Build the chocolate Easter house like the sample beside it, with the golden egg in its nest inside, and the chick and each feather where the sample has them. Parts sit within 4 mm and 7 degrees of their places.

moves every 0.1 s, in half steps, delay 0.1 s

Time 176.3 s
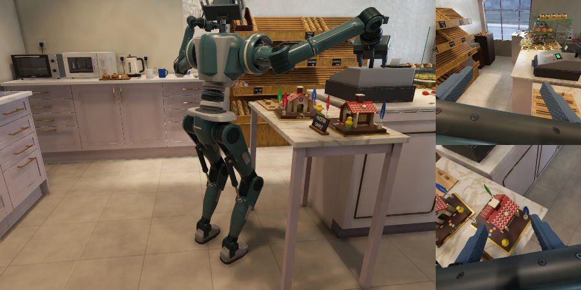C520 R653521527545570556578500438070e561513508 L512471747593512534530523408110e439535734

hold
hold
hold
hold
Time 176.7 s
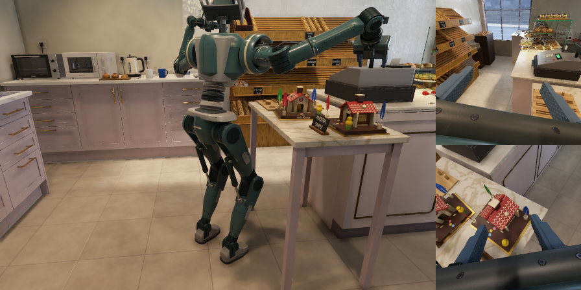C520 R653521527545570556578500438070e561513508 L512471747593512534530523408110e439535734

done
